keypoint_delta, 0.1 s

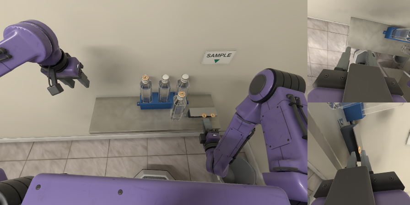R 259 646 280, 5 26 96, 1 -96 26, 16. L -274 403 329, -1 98 21, 100 0 3, 44. Base. Head 3 59. Camera 705, 0 85 52, 100 0 0

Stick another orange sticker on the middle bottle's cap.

R500501500501498501501498501 L500500500 B500500500 E500500
